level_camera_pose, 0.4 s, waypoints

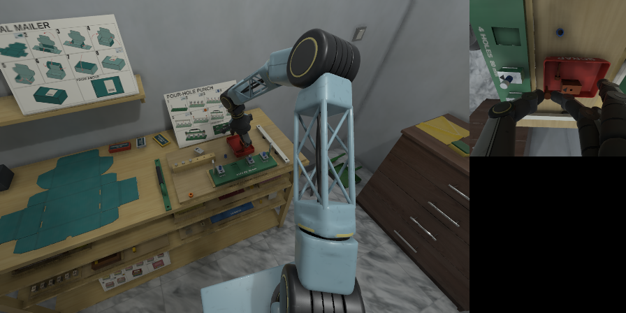R 53 724 819, 22 97 10, -40 -1 92, 9, tips 0 -18 175, 30 100 175, 0 14 177, -30 101 174. Camera 1635, 0 71 70, 100 0 0
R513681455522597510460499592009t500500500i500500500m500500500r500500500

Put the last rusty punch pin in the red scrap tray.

R512681455523597511460499592000t500511496m500482492r500506495
